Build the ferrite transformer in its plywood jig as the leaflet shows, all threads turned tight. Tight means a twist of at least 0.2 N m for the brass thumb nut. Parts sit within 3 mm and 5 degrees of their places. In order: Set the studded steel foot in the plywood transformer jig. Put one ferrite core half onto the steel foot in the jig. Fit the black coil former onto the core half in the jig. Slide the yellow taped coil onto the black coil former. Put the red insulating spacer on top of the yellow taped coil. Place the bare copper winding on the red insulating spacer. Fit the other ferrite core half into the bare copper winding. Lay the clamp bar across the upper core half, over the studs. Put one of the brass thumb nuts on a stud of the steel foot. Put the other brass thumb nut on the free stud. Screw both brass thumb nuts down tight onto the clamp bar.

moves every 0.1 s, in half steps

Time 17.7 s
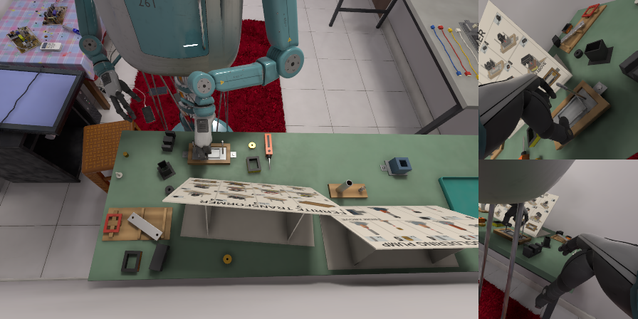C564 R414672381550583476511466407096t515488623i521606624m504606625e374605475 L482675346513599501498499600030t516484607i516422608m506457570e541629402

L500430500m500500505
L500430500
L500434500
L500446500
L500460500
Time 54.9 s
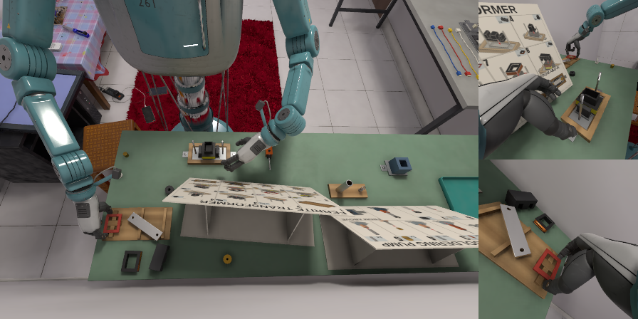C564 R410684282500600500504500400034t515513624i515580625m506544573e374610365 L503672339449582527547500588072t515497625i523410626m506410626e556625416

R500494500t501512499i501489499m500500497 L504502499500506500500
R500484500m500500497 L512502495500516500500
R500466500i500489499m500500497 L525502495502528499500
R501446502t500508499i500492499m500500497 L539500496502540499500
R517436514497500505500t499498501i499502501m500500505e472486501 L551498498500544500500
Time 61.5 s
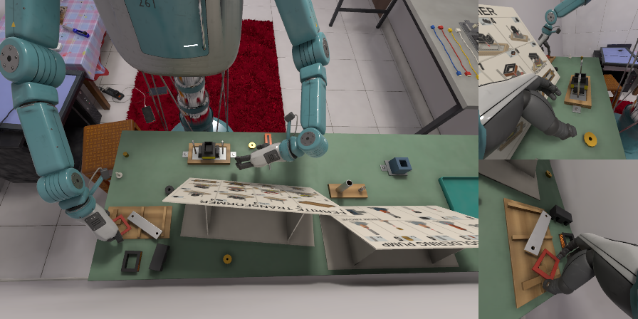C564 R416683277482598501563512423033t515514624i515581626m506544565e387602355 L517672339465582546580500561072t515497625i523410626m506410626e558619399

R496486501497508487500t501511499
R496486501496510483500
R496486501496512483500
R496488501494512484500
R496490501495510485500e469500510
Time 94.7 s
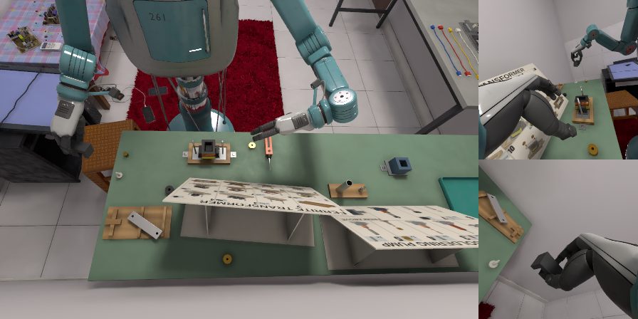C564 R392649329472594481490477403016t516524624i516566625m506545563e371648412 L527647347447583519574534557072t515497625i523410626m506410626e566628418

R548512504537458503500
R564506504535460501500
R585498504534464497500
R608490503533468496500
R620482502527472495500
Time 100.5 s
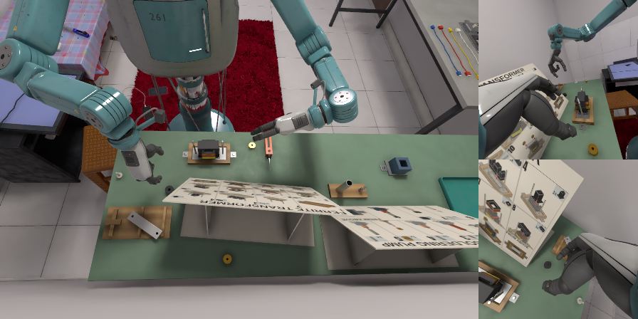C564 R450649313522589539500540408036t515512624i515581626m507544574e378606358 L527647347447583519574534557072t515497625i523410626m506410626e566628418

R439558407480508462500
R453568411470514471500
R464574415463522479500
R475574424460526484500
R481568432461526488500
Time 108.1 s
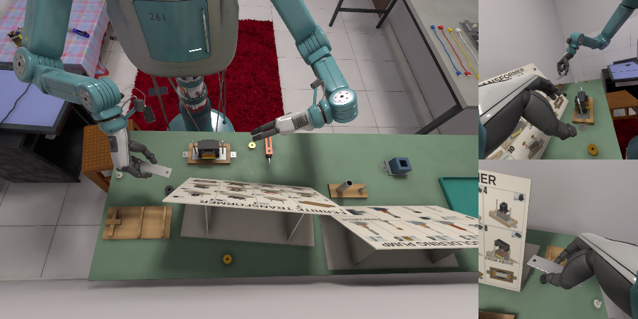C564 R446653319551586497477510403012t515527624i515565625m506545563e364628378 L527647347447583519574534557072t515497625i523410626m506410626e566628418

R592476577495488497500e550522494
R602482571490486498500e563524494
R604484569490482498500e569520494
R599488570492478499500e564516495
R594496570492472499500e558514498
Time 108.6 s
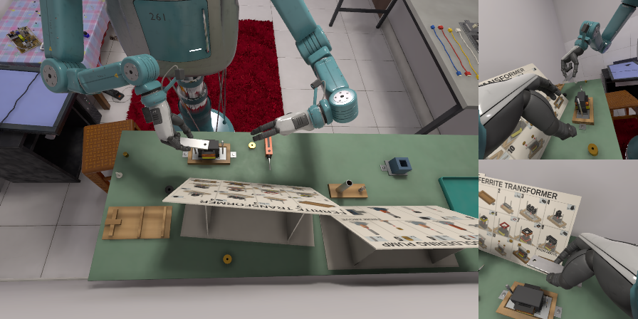C564 R472649338553585499493503400012t515527624i515565625m506545562e380633377 L527647347447583519574534557072t515497625i523410626m506410626e566628418

R576514559494474500500e542514503
R549538539497482500500e522516513
R527552522499490498500e506516519
R511548509e494512518
R501532502
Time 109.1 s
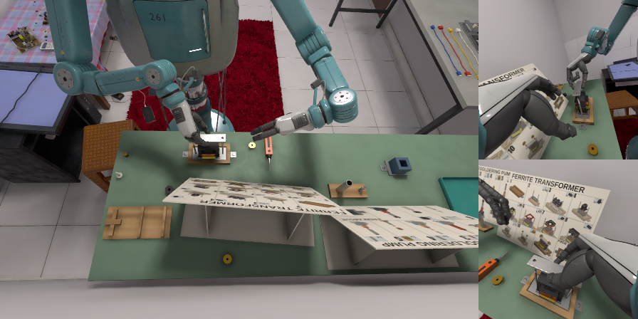C564 R482659345553585503505500400012t515527624i515565625m506545562e385637380 L527647347448583519574534557072t515497625i523410626m506410626e566628418

R497516500500500500500
hold
hold
hold
R501504502
R501508502500502500500
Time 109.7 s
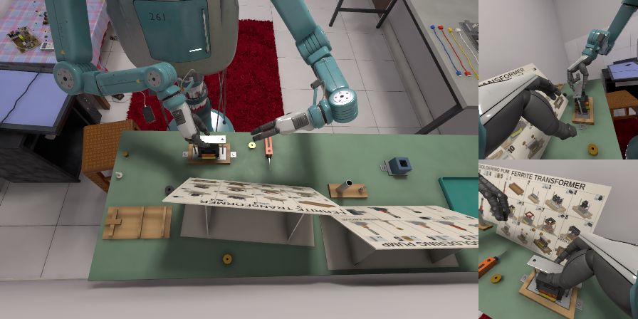C564 R482661345553585503505500400012t515527624i515565625m506545562e385638381 L527647347447583519574534557072t515497625i523410626m506410626e566628418

R501510502
R501510502
R500508500
R500508500
Rt502514496
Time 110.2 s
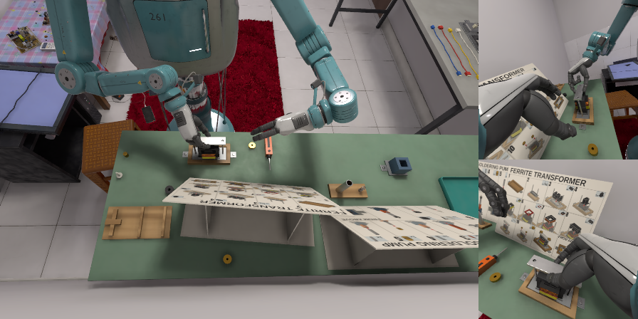C564 R482663345553585502504500400012t515527624i515565625m506545562e385638382 L527647347447583519574534557072t515497625i523410626m506410626e566628418

hold
hold
R500508500
R500516500
R500518500
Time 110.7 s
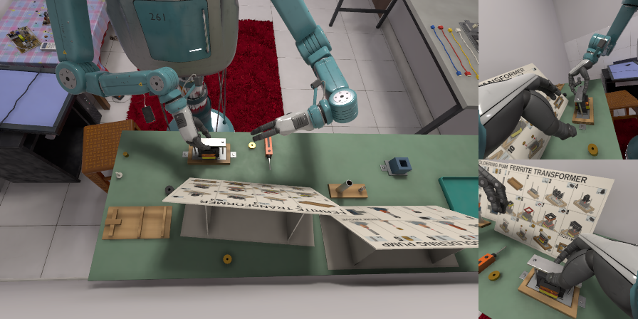C564 R482665345553585502504500400012t516528624i515565625m506545562e385639383 L527647347447583519574534557072t515497625i523410626m506410626e566628418

R500514500
R500512500
R500510500
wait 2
R500500500
hold
Rt501510498i501490498
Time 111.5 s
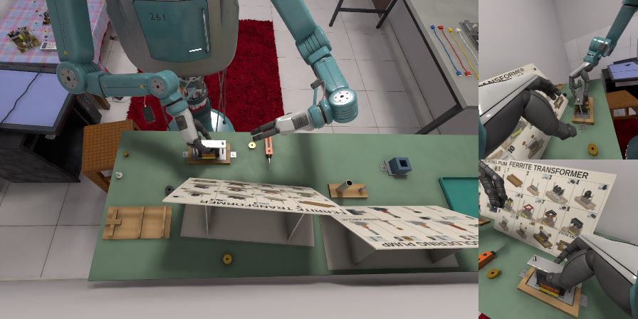C564 R482668345553585502504500400012t516528624i515565625m506545562e384640384 L527647347447583519574534557072t515497625i523410626m506410626e566628418

Rt500503499i500497499
R500498500t500499500i500501500
Rt500499500
R500496500t500498500i500502500
R500482500t500498500i500502500
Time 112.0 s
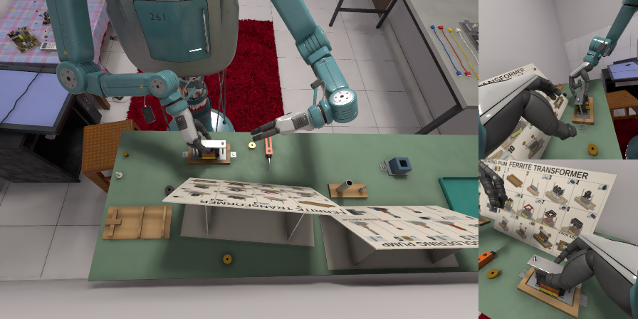C564 R482667345553585502504500400015t515526624i515568626m506545562e384640384 L527647347447583519574534557072t515497625i523410626m506410626e566628418

R500462500t500495500i500506500m500500502
R500444500t500490500i500510500m500499506e508484475
R500430500500498503500t500490500i500509500m500498507
R497416497500490503500m500499507
R493406495498480501500t500497500m500500506
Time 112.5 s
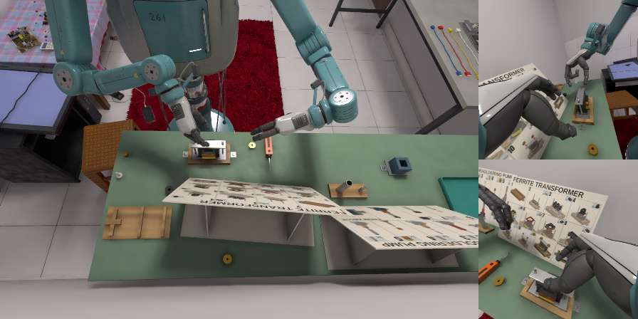C564 R482654345552585503505500400029t515516624i515578626m506543569e386635378 L527647347447583519574534557072t515497625i523410626m506410626e566628418

R478400493496468501500
R461404488492456499500e444436453
R440422483485452497500m500500501
R424444478479454494500
R420476477472460489500
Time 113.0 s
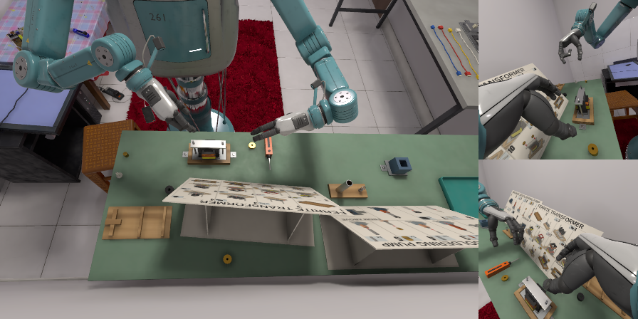C564 R470630342550586512541489410032t515514624i515579626m506543574e369622370 L527647347447583519574534557072t515497625i523410626m506410626e566628418

R424500476468464488500
R441514480471474488500
R459516483478484490500
R481512490488492495500
R495506497
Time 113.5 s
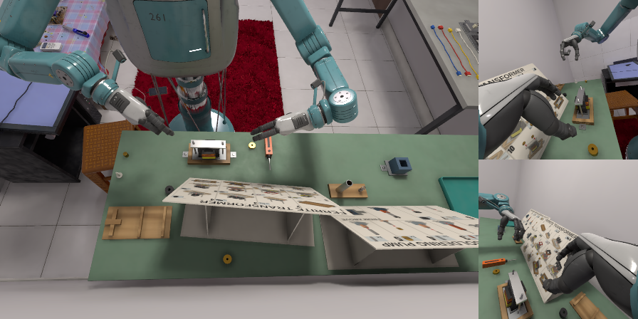C564 R457631337556583504557466425032t515514624i515579626m506543574e350617379 L527647347447583519574534557072t515497625i523410626m506410626e566628418

hold
R500502500500500500500
hold
hold
B501500501
B503500507
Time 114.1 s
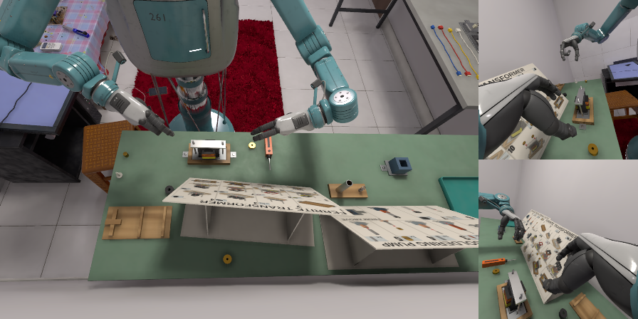C564 R457632337556583504557466426032t515514624i515579626m506543574e350617379 L527647347447583519574534558072t515497625i523410626m506410626e566628418

B507501518
B512503531
B517504544
B522505554
B525506562
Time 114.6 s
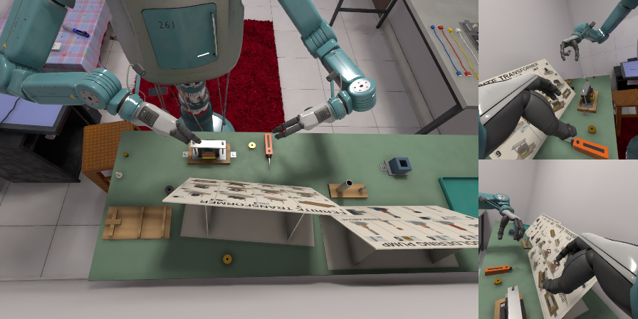C564 R477632331554583513568466435032t515514624i515579626m506543574e363617359 L545647351445583510565534568072t515497625i523410626m506410626e571628426

B527506569
B529507573
B529507575
B529507574
B528507571
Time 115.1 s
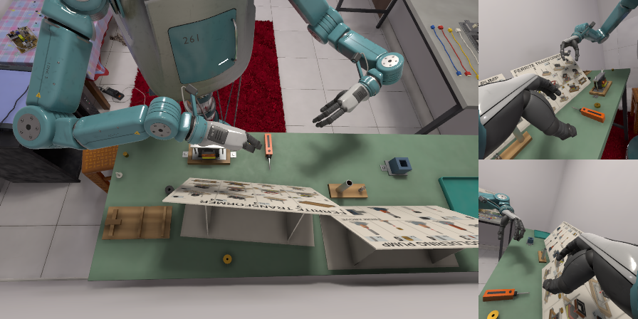C564 R515632327548583528583466457032t515514624i515579626m506543574e397617323 L575647366444583495543534584072t515497625i523410626m506410626e579628445

B526507566
B523506559
B519504550
B515503539
B510502526
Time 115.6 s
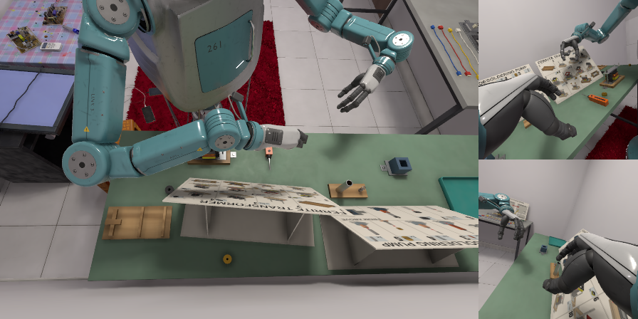C564 R542632331542583536590466473032t515514624i515579626m506543574e429617303 L593647380446583484526534590072t515497625i523410626m506410626e582628460

B505501513
hold
hold
hold
hold
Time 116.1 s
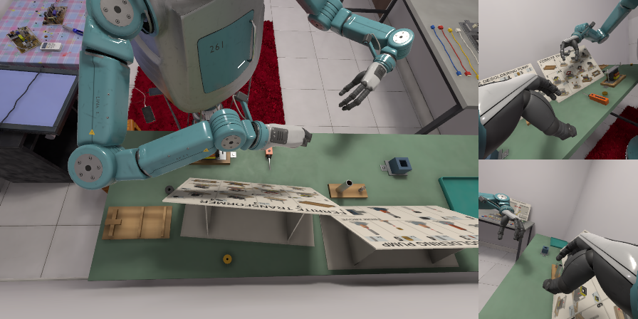C564 R543632332542583537590466475032t515514624i515579626m506543574e432617302 L594647382447583484525534591072t515497625i523410626m506410626e582628462

R499498498t500501500i500499500
R487490488494496502500t500505500i500495500
R474482472488490505500
R455470454481484506500t500501500i500499500
R441460440475478508500t500504499i501495499
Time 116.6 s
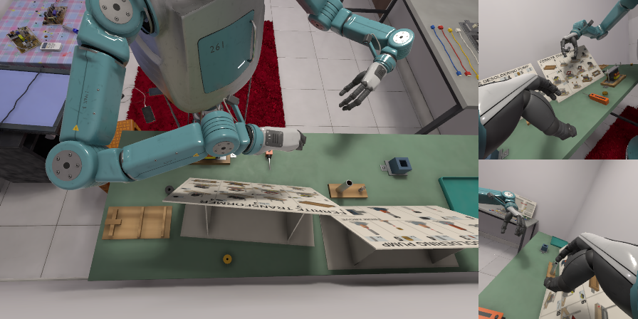C564 R536627325536588531593467486026t515518624i515575626m506543574e428610298 L594647382447583484525534591072t515497625i523410626m506410626e582628462

R432454429471476512500t500501500i500499500
R432452424469476513500t500502500i500496500
R435452421468478512500t500506500i500493499m500500498
R438454419468480512500t500501500i500501500m500500501
R441456416468480512500i500503500m500500501
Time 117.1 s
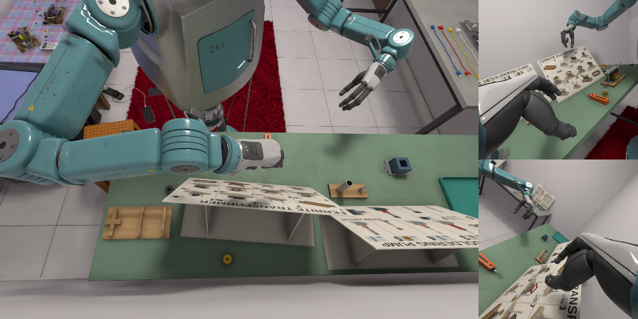C564 R518615303523597510596476513020t515522624i515571625m506543574e416593296 L594647382447583483525534591072t515497625i523410626m506410626e582628462

R446458415471482512500
R450460414471484512500
R452462412468486512500
R453466414468486512500
R454470416468486509500
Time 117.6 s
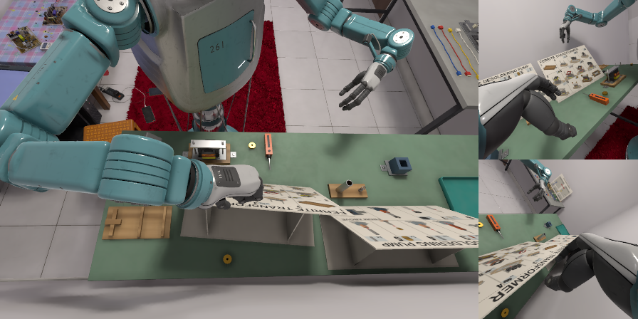C564 R505605279514598485595492531023t515521624i515573625m506543574e414587295 L594647382447583484525534591072t515497625i523410626m506410626e582628462

R456482414468484509500
R457496416467484507500
R462522425467482504500
R468546435470482502500
R478566453476482497500
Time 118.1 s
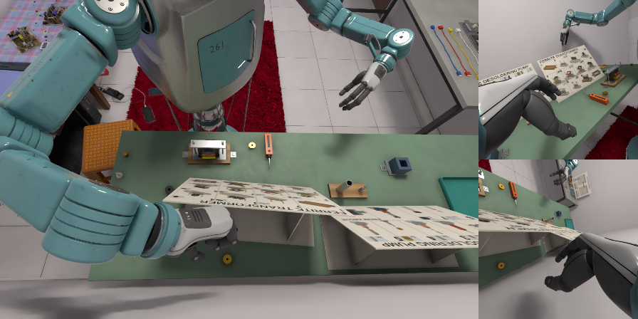C564 R495610259515591461588505546023t515521624i515573625m506543574e411586296 L594647382447583483525534591072t515497625i523410626m506410626e582628462

R488578471482484494500e470508515
R494584484486486493500
R499582493489488493500
R503584500492488494500
R504584502495488494500
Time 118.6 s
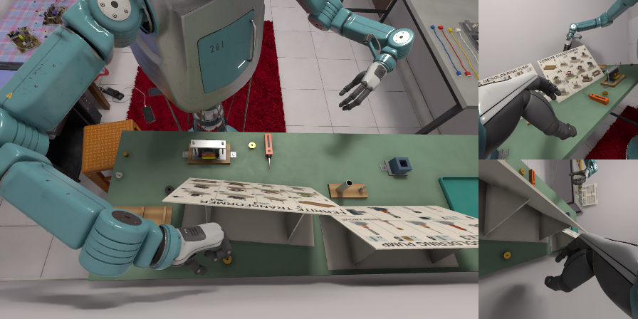C564 R495632256525585454582506557023t515521624i515573625m506543574e405590300 L594647382447583484525534591072t515497625i523410626m506410626e582628462

R504584502496488493500
R505582503496488493500
R503582503494488492500
R503580503494490492500
R503566503496492495500
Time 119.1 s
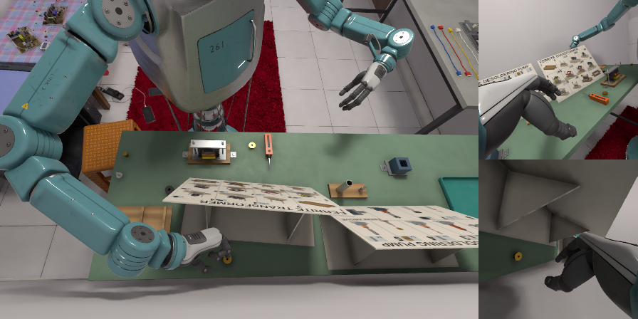C564 R496653256536581454576503564023t515521624i515573625m506543574e406598301 L594647382447583484525534591072t515497625i523410626m506410626e582628462

R503548500497494497500
R503526500
hold
hold
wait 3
R498500501
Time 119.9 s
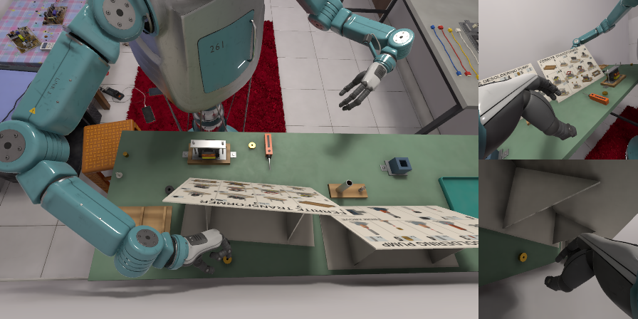C564 R497658256537581454575503566023t515521624i515573625m506543574e407601302 L594647382447583484525534591072t515497625i523410626m506410626e582628462

hold
hold
hold
R504514502500498497500e504502499
R507532505499496496500
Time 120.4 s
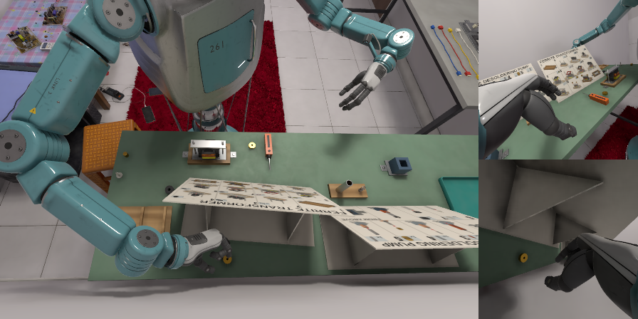C564 R497660257539580454575502567023t515521624i515573625m506543574e407601302 L594647382447583483525534591072t515497625i523410626m506410626e582628462

R511550507499494496500
R512560508499494496500
R515564508496492495500
R515564508496492495500
R512560508497494497500
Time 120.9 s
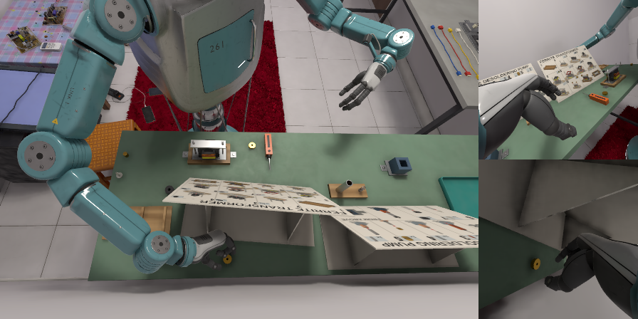C564 R501675259545577455570501571023t515521624i515573625m506543574e413611304 L594647382447583484525534591072t515497625i523410626m506410626e582627462

R508554506499496496500
R504546502
R501536502
R500526500
R500520500
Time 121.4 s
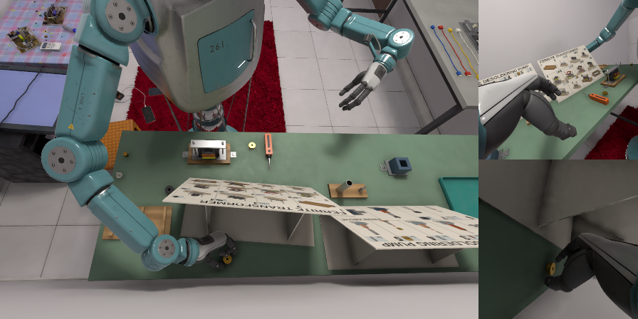C564 R502685259547576456569500572023t515521624i515573625m506543574e418618306 L594647382447583484525534591072t515497625i523410626m506410626e582627462

R500512500
hold
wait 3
Rt500504500i500495500
hold
Rt500504500i500495500
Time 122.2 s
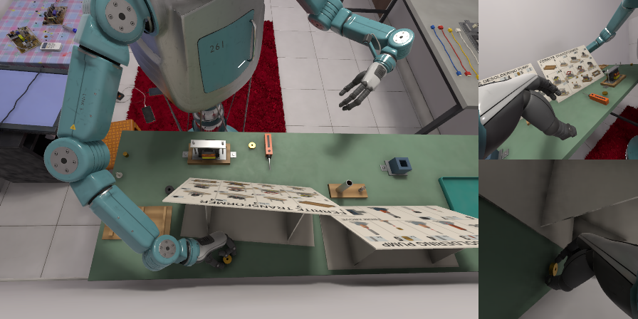C564 R502686259547577456569500572018t515523624i515570625m506543574e418619306 L594647382447583484525534591072t515497625i523410626m506410626e582627462

Rt500504500i500495500
Ri500495500
Rt500503500i500495500
Rt500503500i500495500
Rt500504500i500499500
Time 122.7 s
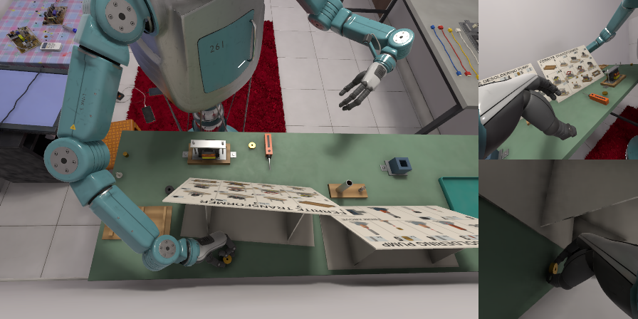C564 R502686259547577456569500572012t515527624i515564626m506543574e418619306 L594647382447583484525534591072t515497625i523410626m506410626e582627462

Rt500502500i500497499
Rt501506499i501493498m500500498
Rt501508498i502490497m500500497
Rm500500497
R500494500t501510498i501490498m500500497
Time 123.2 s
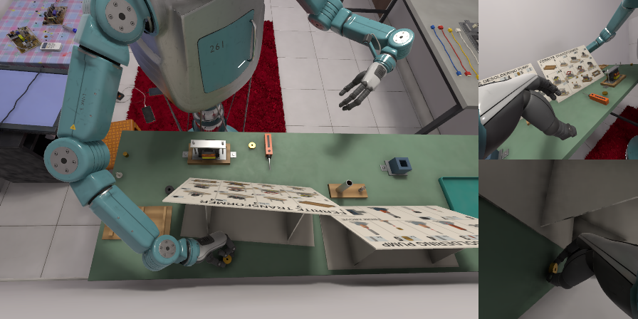C564 R502686259547577456569500572010t515528624i516563625m507543572e418619306 L594647382447583484525534591072t515497625i523410626m506410626e582627462

R500484500m500500497e491484492
R499466498501502502500m500500497
R495448497503504503500i501490497m500500497
R493432495503506503500
R493426495503506503500m500500497
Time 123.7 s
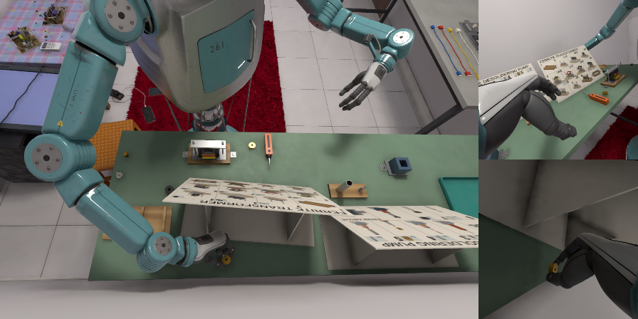C564 R501676259544578455571500570010t515528625i515562626m507544567e413612304 L594647382447583484525534591072t515497625i523410626m506410626e582628462

R495422497503504503500
R495422497504504502500m500500497
R493416495504506502500
R493414495505508503500
R495408497505510503500m500501499
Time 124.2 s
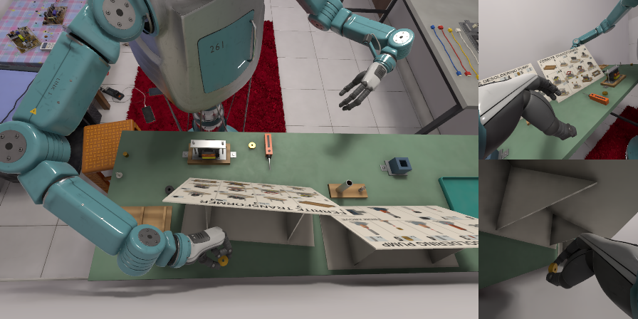C564 R499654258539580456575500566010t515528625i515562626m507544564e407600301 L594647382447583484525534591072t515497625i523410626m506410626e582628462

R496404498507510505500
R496402498507510505500e489456493
R496400498507512505500
R496400498507512505500
R497400500508512503500
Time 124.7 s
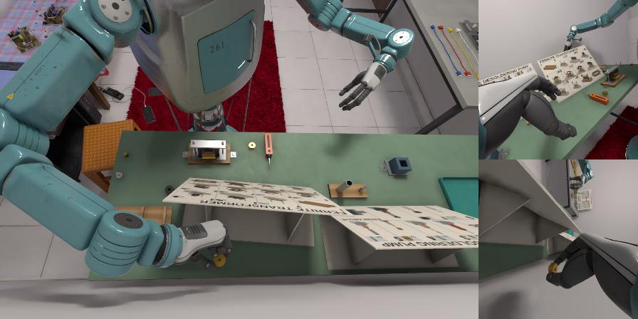C564 R497629257531584456582500558010t515528625i515562626m507545563e405590300 L594647382447583484525534591072t515497625i523410626m506410626e582628462

R500402503507512505500
R505400512507514505500
R515408530505516503500
R526418552503516503500
R538440573501516502500
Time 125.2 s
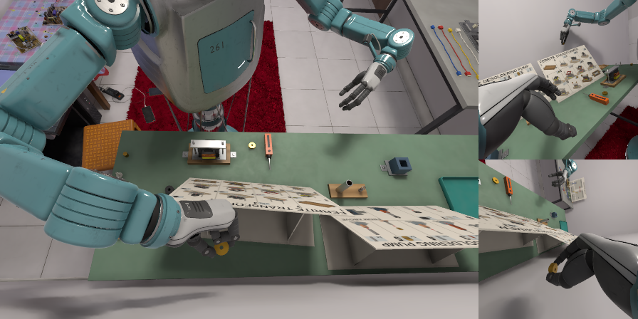C564 R499606262523587457588500548010t515528625i515562626m507545563e408585297 L594647382447583484525534591072t515497625i523410626m506410626e582628462

R547466586500516500500t500509497
R553488596497516497500e525498489
R554500601496514498500e535500486
R554506601496514498500
R555510598496514498500
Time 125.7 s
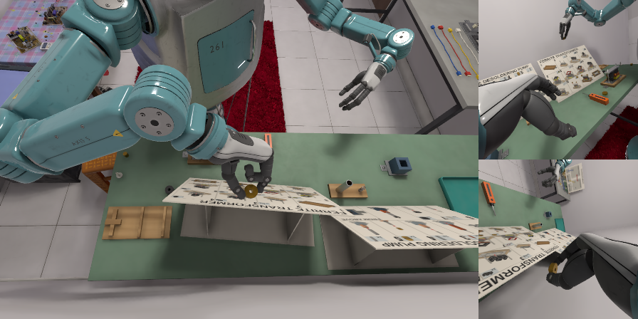C564 R512600288516586452594501534010t515528624i515562626m507545563e418585294 L594647382447583484525534591072t515497625i523410626m506410626e582628462

R556518594495512497500
R558526590495510497500
R557538583495510497500
R558548574495510497500
R555558564495508497500
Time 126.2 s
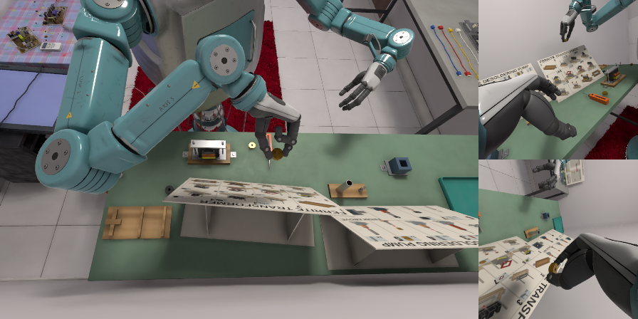C564 R527608310513583445597500524010t515528624i515562626m507545563e442591291 L594647382447583484525534591072t515497625i523410626m506410626e582628462

R554566554493506498500
R552570548493506498500
R550570544494504500500
R544560536496504498500
R533546527496502498500
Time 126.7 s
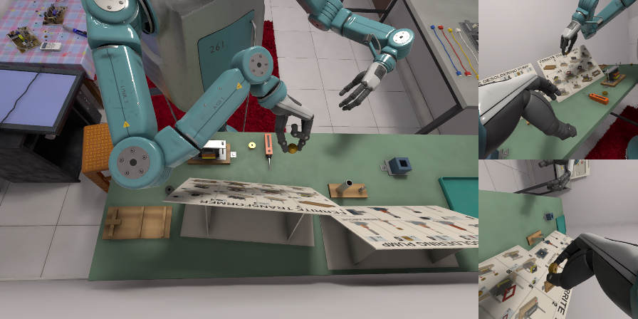C564 R541625322511580441598500518010t515528624i515562626m507545563e461603297 L594647382447583484525534591072t515497625i523410626m506410626e582628462

R519528516
R506512508499500498500
Re503494500
hold
hold
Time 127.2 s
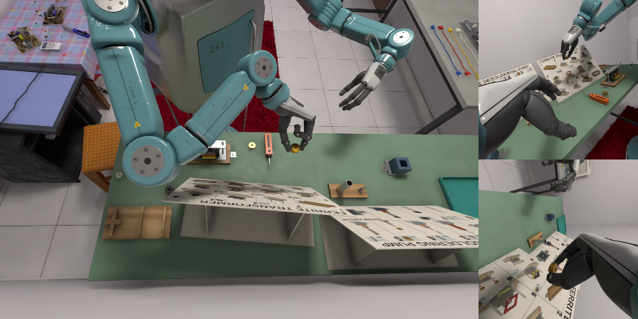C564 R543629325511579439598500518010t515528624i515562626m507545563e464605299 L594647382447583484525534591072t515497625i523410626m506410626e582628462

hold
B498500497
B494502489
B489504477
B484506465
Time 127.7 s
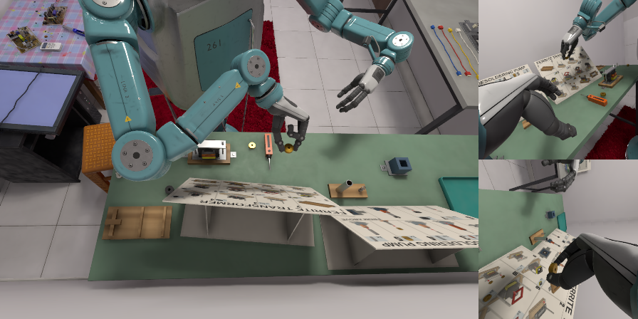C564 R537629325508579439599500513010t515528624i515562626m507545563e459605302 L590647379446583486529534589072t515497625i523410626m506410626e582628461

Rt499509498 B478508455
B474510445
B470511437
B467513431
B465514427
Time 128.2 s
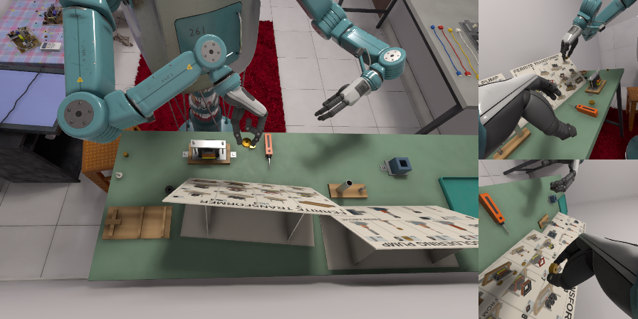C564 R508629328494579439600499490011t514528624i515562626m507545563e428605322 L572647369444583499549534580072t515497625i523410626m506410626e583628451

B465514424
B465514424
B465514425
B466514429
B468513434
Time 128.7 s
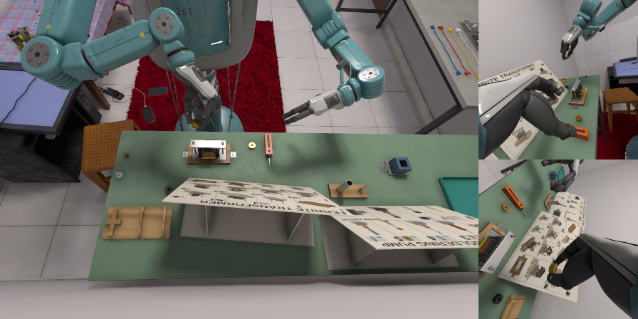C564 R476629342477579443593499463011t514528624i515562626m507545563e397605359 L549647363446583515570534563072t515497625i523410626m506410626e582628438

B472511441
R500500497501502502500 B476509449
B481507459
B486505470
B492503482
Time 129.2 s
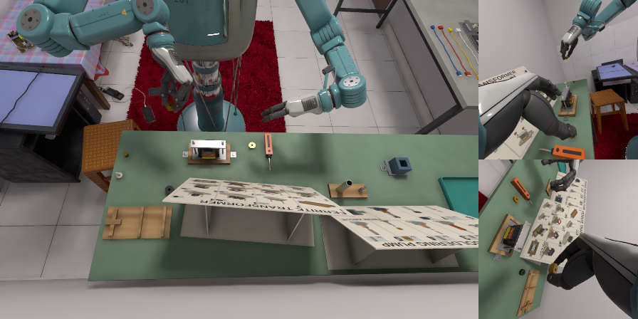C564 R459629354468579448585500448011t514528624i515562626m507545563e383604385 L535647363449583523579534551072t515497625i523410626m506410626e579628431

hold
hold
hold
Rt502509498
hold
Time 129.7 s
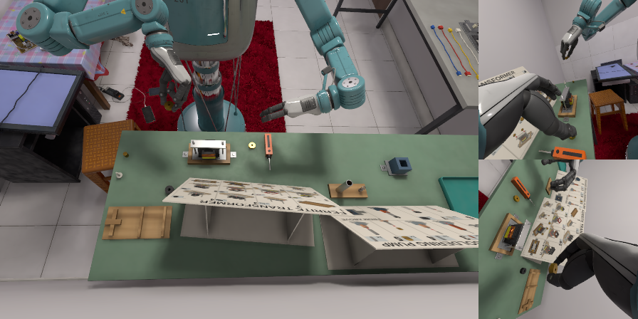C564 R459629353467579448585500447011t515528624i515562626m507545563e383604387 L534647362449583523579534551072t515497625i523410626m506410626e579628430

hold
R502502499
R503512495503496500500
R505528488508490501500
R513546481510484499500
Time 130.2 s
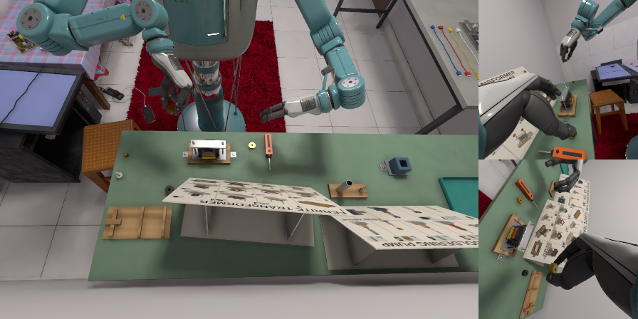C564 R460633352469581449587502451011t515528624i515562626m507545563e382605388 L534647362449583523579534551072t515497625i523410626m506410626e579628430

R523562475506480498500
R537574476497486497500
R550580478489496496500
R547576484487506500500
R535568491488510505500
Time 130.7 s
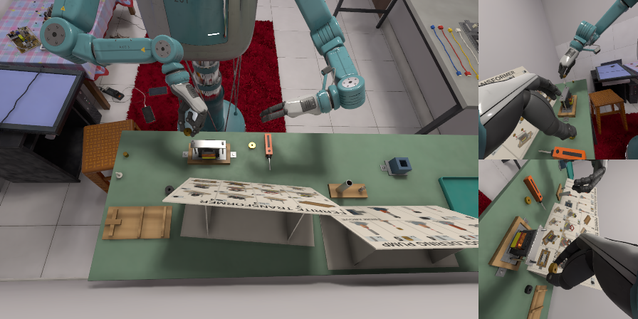C564 R470652346472578445589500455011t515528624i515562626m507545563e388615390 L534647362449583523579534551072t515497625i523410626m506410626e579628430

R517552496
R506536500496502501500
R500518500
hold
hold
hold
